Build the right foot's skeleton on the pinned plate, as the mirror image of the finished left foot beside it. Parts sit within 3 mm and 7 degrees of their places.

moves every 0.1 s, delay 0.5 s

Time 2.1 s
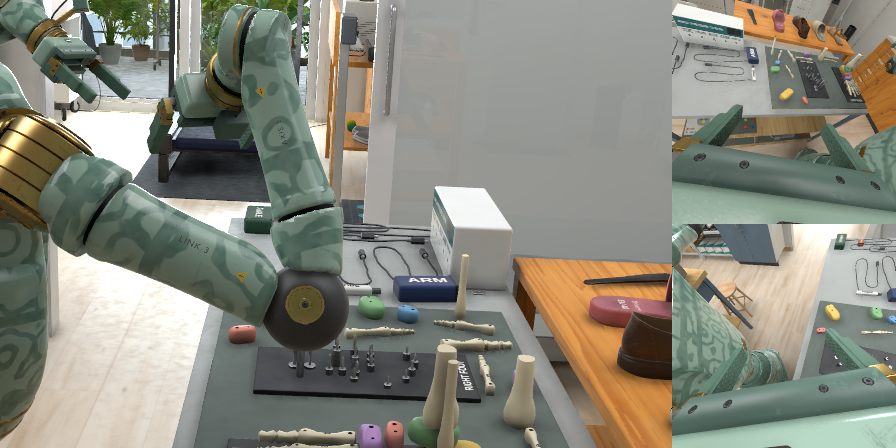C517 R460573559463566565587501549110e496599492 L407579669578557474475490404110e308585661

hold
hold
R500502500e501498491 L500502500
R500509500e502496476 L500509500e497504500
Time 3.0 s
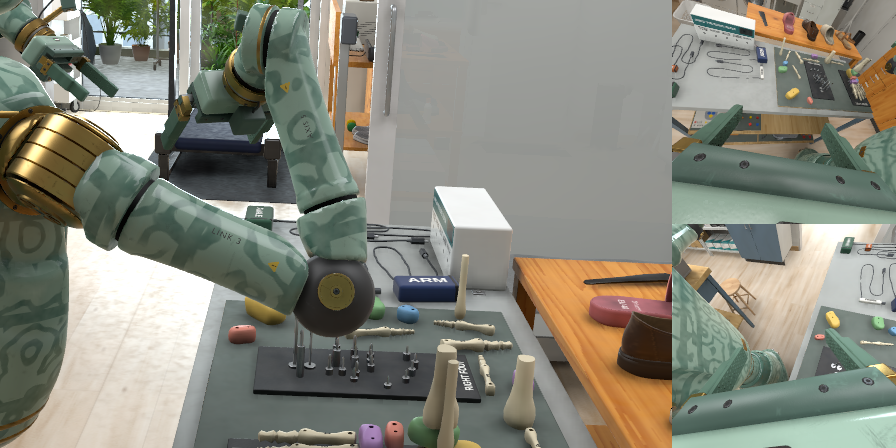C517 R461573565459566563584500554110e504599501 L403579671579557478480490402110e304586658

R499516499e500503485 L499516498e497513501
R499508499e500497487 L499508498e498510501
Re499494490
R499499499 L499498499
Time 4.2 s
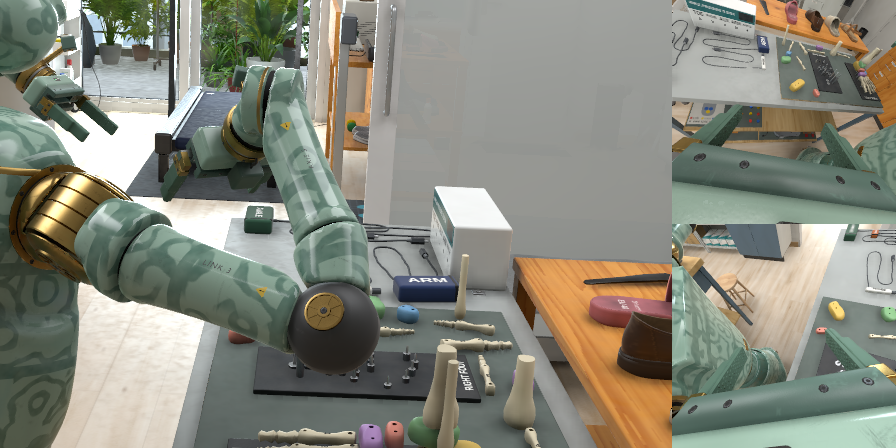C517 R461590565459566563584501554110e504599479 L403596671579557478480490402110e300596658

R505498520503496506500e506505513
R505499524503495507500e507505518
R506501529503495508500e507505522
R506503534502495508500e508504524
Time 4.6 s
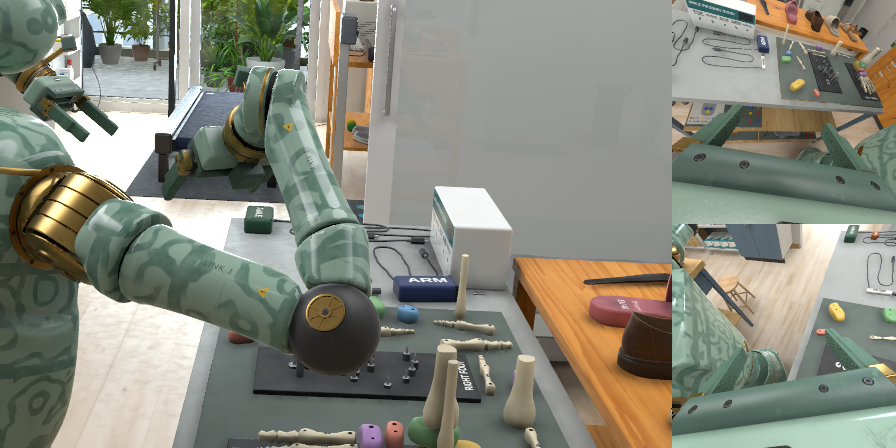C517 R462589566458565563584502554110e505600480 L403596671579557478480490402110e300596658

R505508537502495507500e508502527
R504513541501496505500e508500529
R503518544500496504500e507498532
R502523545499497502500e506495533
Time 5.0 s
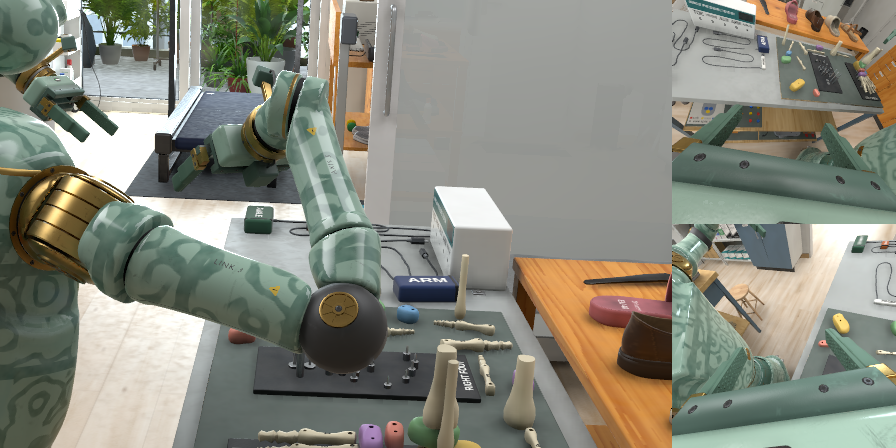C517 R463589574448559562580507560110e507602486 L403596671579557478480490402110e300597658

R501529545497497500500e505493534
R501534543496498498500e504489533
R502539541496499495500e503486531
R504542536496499492500e502484529
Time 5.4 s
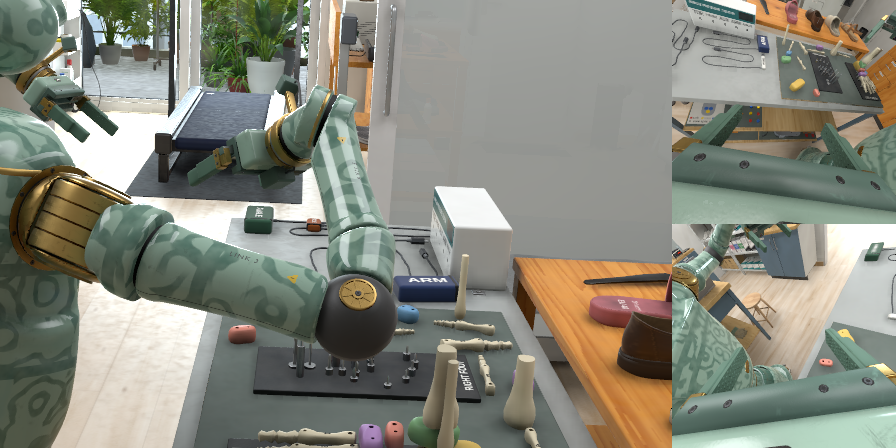C517 R465592590438552559574514566110e510603498 L403596671579557478480490402110e300597658

R508543531495500490500e500483529
R512542526495500489500e499483525
R514539521495501488500e498482523
R517536517496501487500e497483520
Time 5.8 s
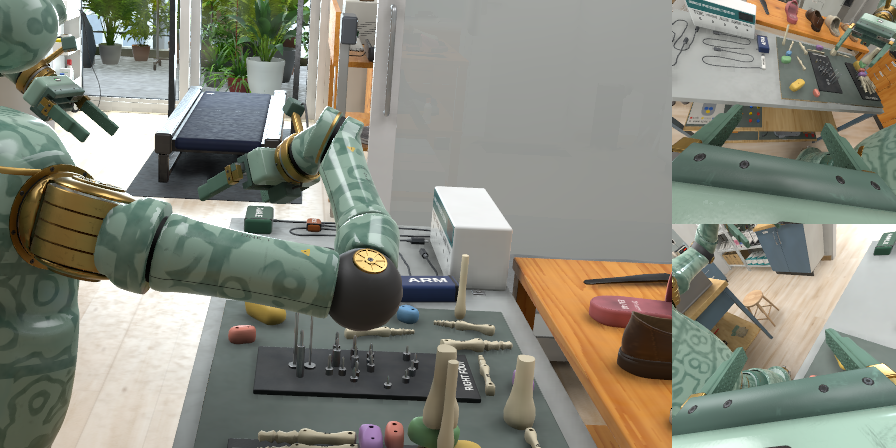C517 R465604610434554553570518569110e512600513 L403596671579557478480490402110e300596658

R519531512497501487500e497484517
R519525508497500489500e497486514
R518519505497500491500e497488511
R514513504498501492500e498491507
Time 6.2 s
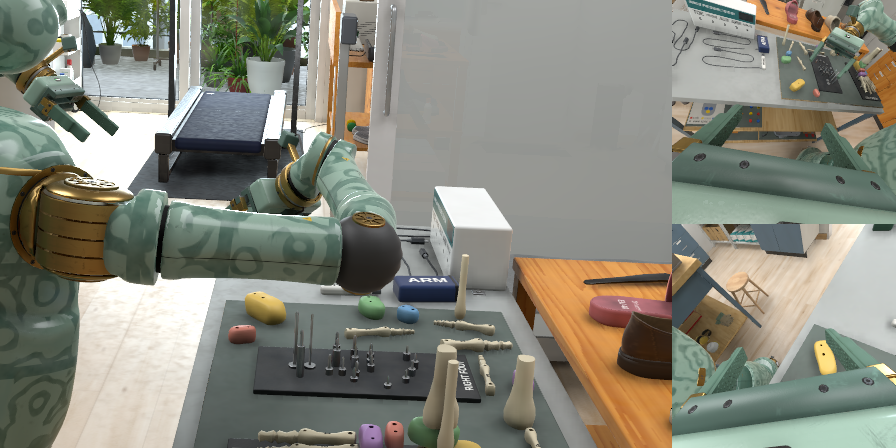C517 R467622623441565547571513570110e512593525 L403596671579557478480490402110e300596658

R509508502499501495500e499495504
Re499496503
R501500500500500499500
R500500499
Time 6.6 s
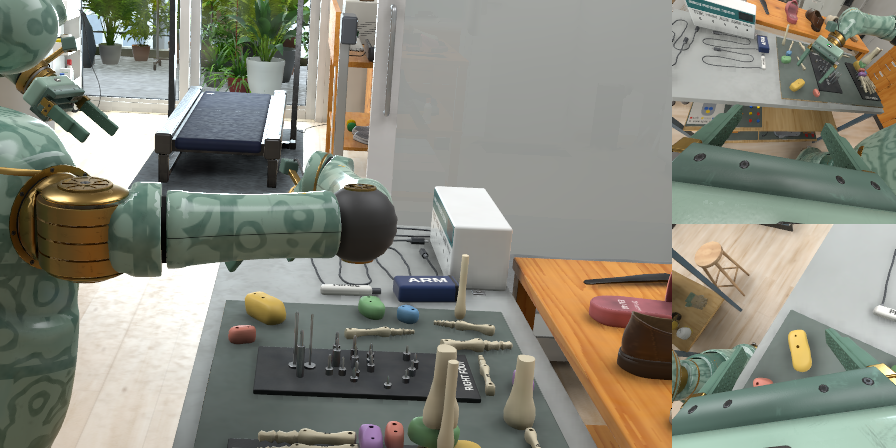C517 R475636629453577544572505569110e511587533 L403596671579557478480490402110e300597658

hold
R500500500500500500460
R499504499500500500460
R498512499500500500460
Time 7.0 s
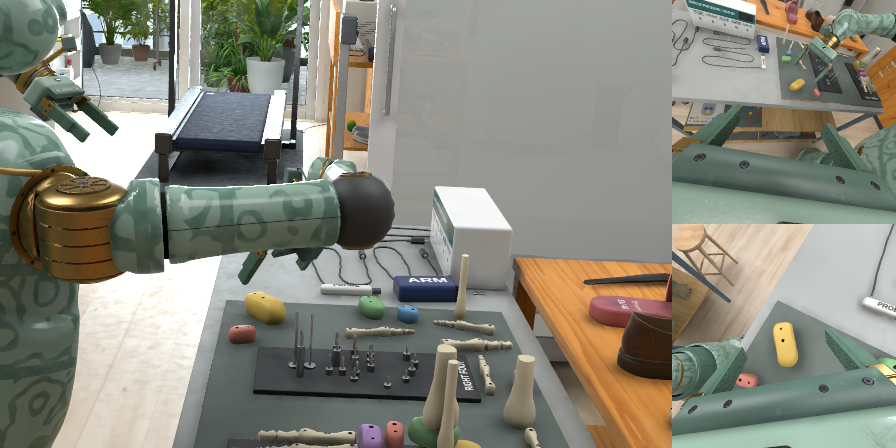C517 R479640631459581543573500569110e510584535 L404596671579557478480490402110e300596658

R499517498500500500478
R499518499
R499522499
R499528499
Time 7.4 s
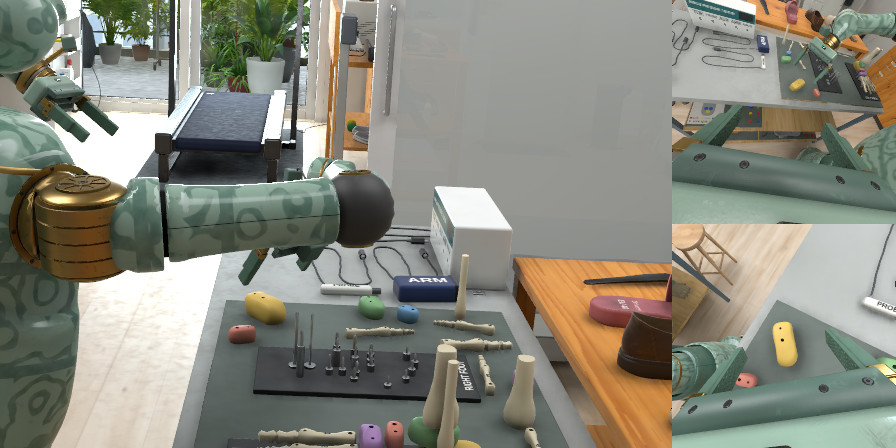C517 R479641631460581543573500569108e510584535 L403596671579557478480490402110e300596658

R500524499
R500513499
R500504499
hold
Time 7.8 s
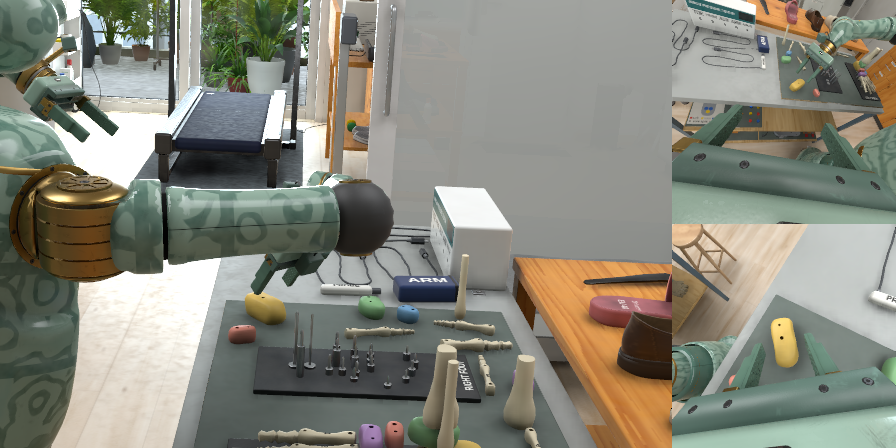C517 R479647630460581543573500569055e510587536 L403596671579557478480490402110e300596658

R500500500500500500460
R500500500500500500460
R499500500500500500460
hold
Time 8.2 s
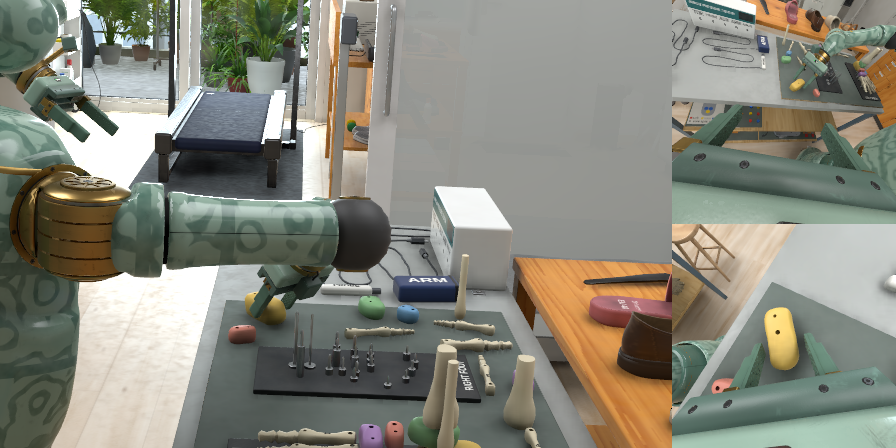C517 R478656630459581543573500569055e509592536 L404596671579557478480490402110e300596658

hold
R500500500500500500462
hold
hold
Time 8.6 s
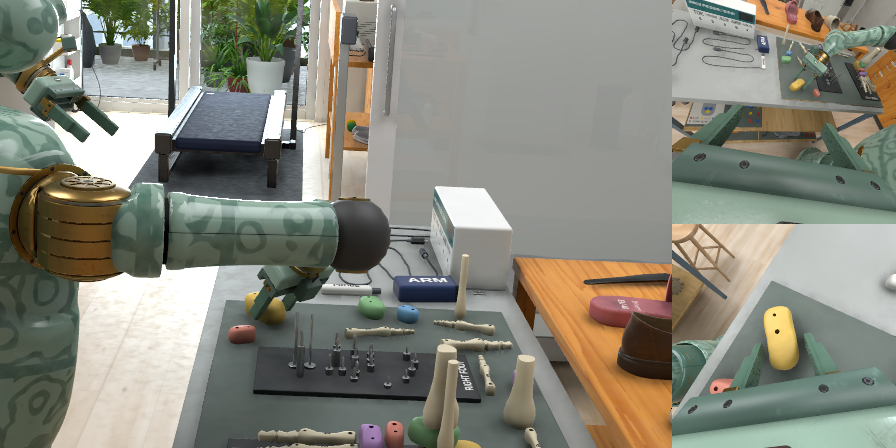C517 R478657630460581543573500569055e509593536 L403596671579557478480490402110e300596658

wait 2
R500488499500501500500
R500475498500503500500
R501467494500509500500
R501468490500515500500
R502473489500518500500
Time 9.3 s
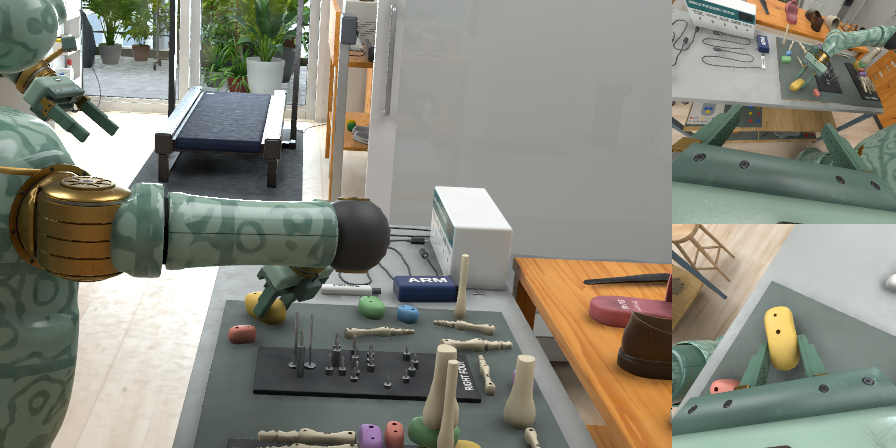C517 R478657630460581543573500569038e509593536 L403596671579557478480490402110e300596658

R502479489500519501500
R503484489500519501500
R503486488500519500500
R503488488500519500500
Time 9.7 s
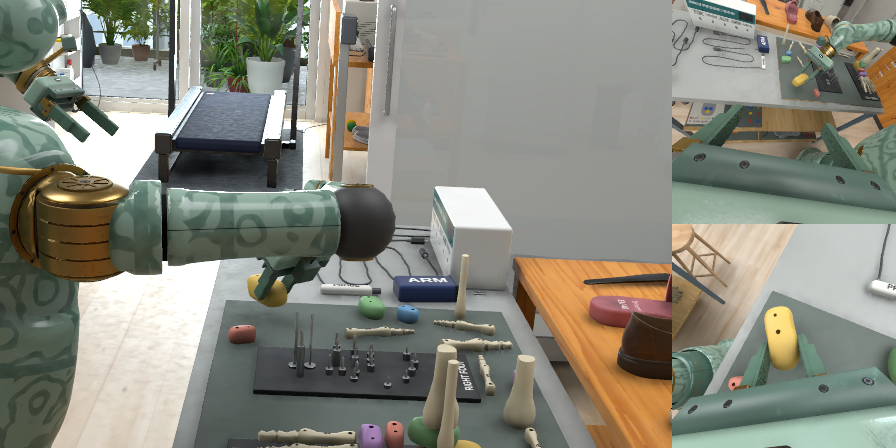C517 R479647629464581546579500561038e510588534 L403596671579557478480490402110e300596658

R503490488500519500500
R502491487500519500500
R503492487500519500500e499489492
R503493487500519501500
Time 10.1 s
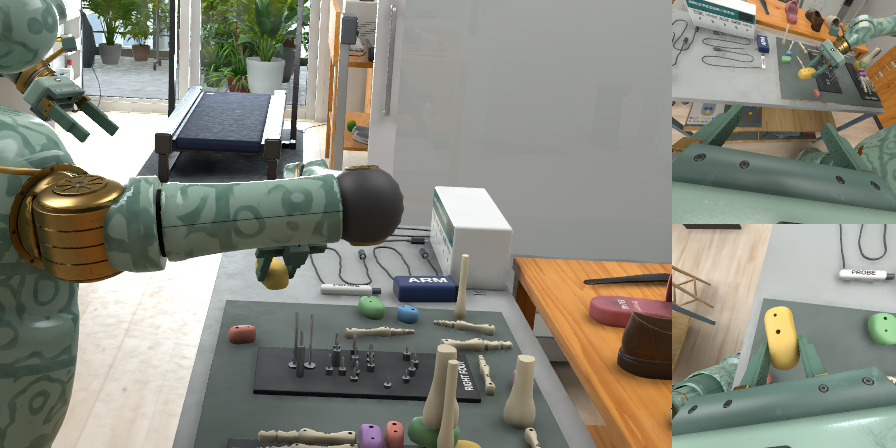C517 R480639624478581554593500538038e512580526 L403596671579557478480490402110e300596658

R503493487500519501500
R503494487500519500500
R502494487500519500500
R502495487500519500500
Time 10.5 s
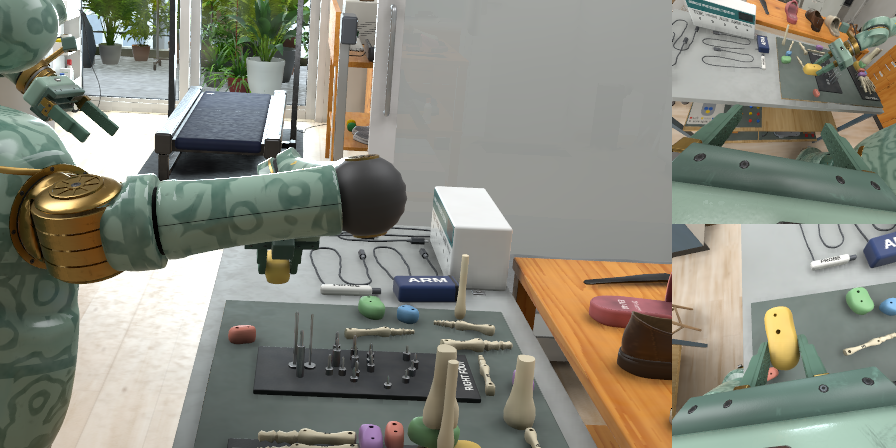C517 R482634619494581558599500510038e512576520 L403596671579557478480490402110e300596658

R502496486500519500500
R502496486500519500500
R502496486500519500500
R502496486500519500500
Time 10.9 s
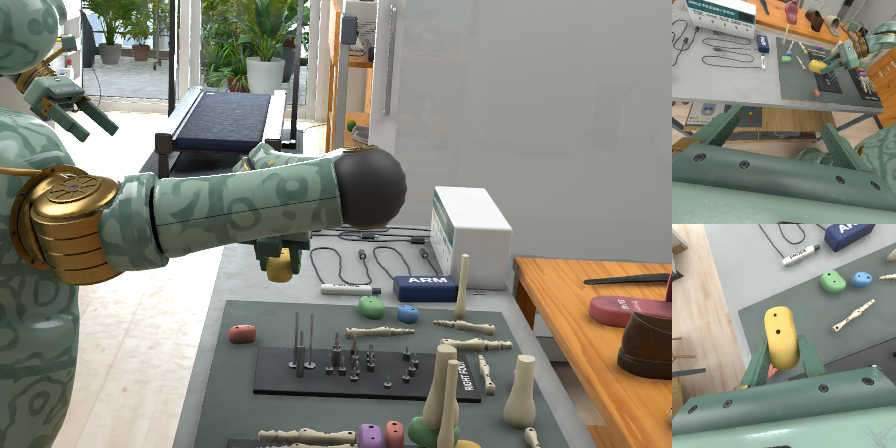C517 R484632613510581558598500482038e511573518 L403596671579557478480490402110e300596658

R502497485500519500500
R502497485500519500500e497489508
R502497485500518500500e495488510
R502498485499518500500
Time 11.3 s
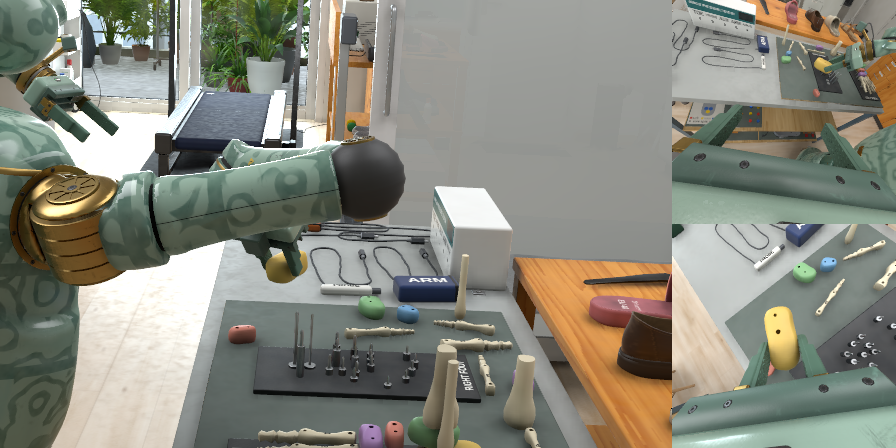C517 R485630608526581553589500455038e511571519 L403596671579557478480490402110e300596658

R502498485500519500500
R501498485500519500500
R501498485500519500500
R501499485500519500500
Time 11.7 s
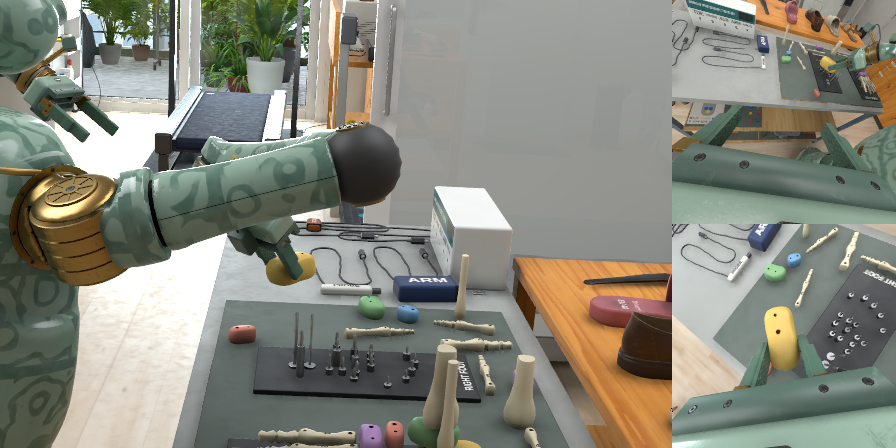C517 R486629601540581544574500432038e510567522 L404596671579557478480490402110e300596658

R501499485500519500500
R501500484499519500500
R501500484499518500500
R500501485500517500500
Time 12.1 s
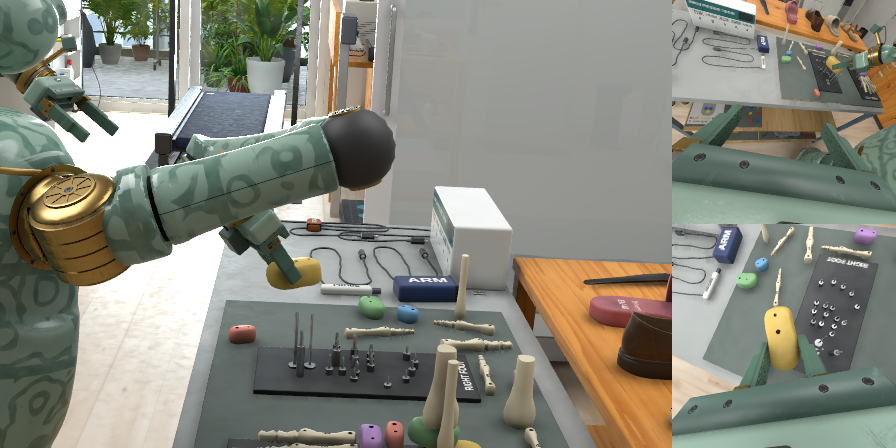C517 R487628595550581531552500415038e508564526 L403596671579557478480490402110e300596658

R500501487500516500500
R500502489500513500500
R500502492500509500500
hold
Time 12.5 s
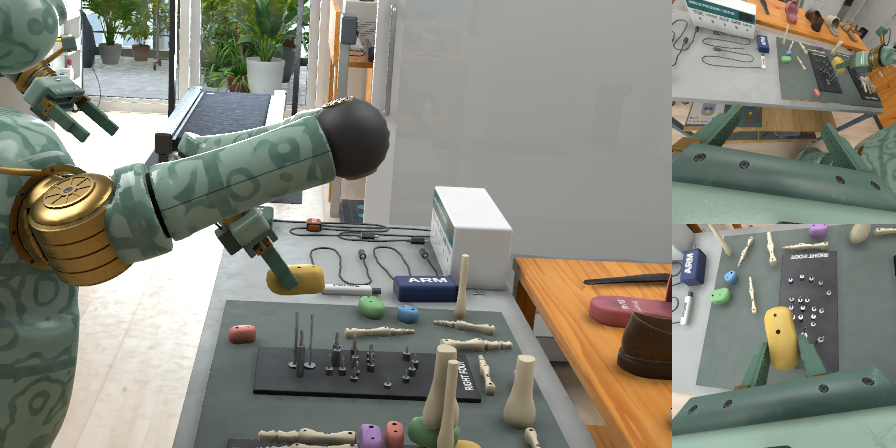C517 R488628589557581515526500403038e506562531 L403596671579557478480490402110e300596658

hold
hold
R499502497500499500504
R498505495499499499500
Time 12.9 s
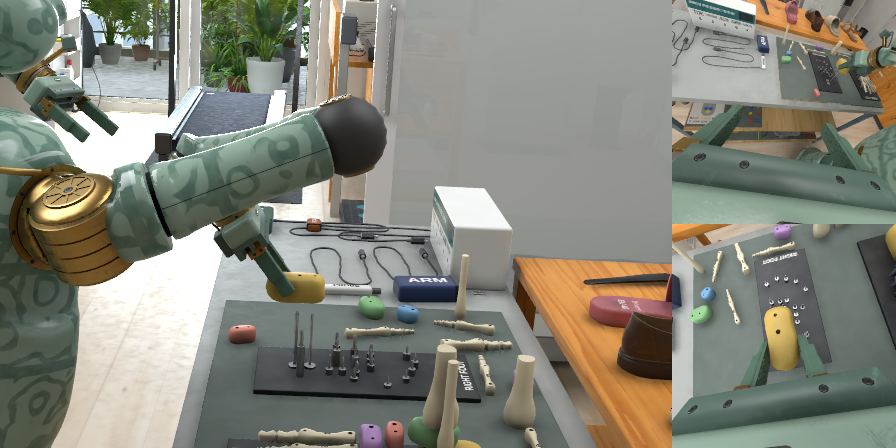C517 R489629584559581503505500400038e506562533 L403596671579557478480490402110e300596658

R498509496
R499511499
R500514500
R500517500
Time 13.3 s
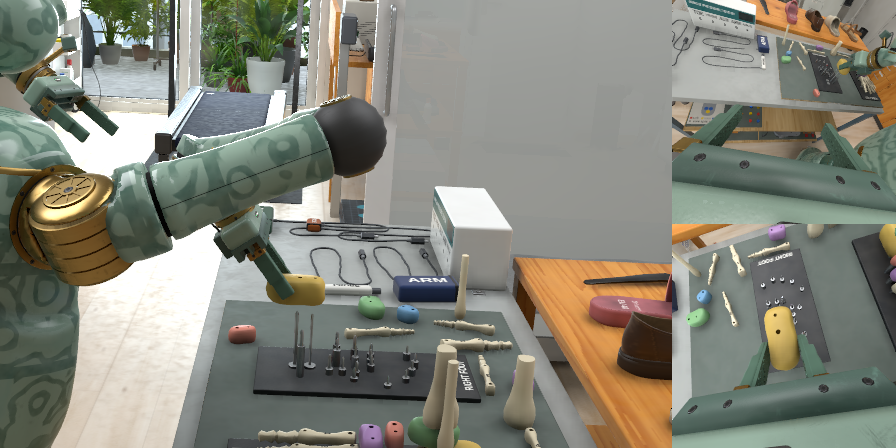C517 R489630583559581502503500400038e506562533 L403596671579557478480490402110e300596658

R500521500
R500524500
R500527500
R500528500
